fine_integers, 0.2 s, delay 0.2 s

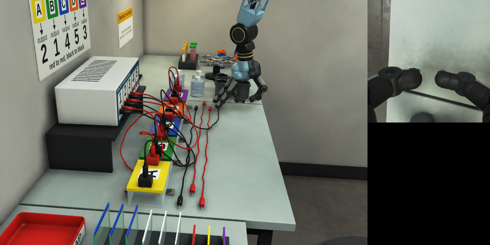R 603 -176 32, -12 -7 -99, 87 48 -14, 15, tips 0 -21 158, 30 123 159, 0 18 160, -30 123 158. Base. Camera 214 1235 550, 39 -83 -39, -90 -44 2
60340,-17614,3189,-15618,-26456,1839,1510,0,-2057,15810,3034,12257,15894,0,1783,16022,-3034,12347,15812,0,0,0

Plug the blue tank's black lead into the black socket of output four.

59573,-17971,2102,-15645,-26492,1823,1529,0,-2055,15793,3034,12557,15601,0,1861,15984,-3034,12525,15636,1,0,-1
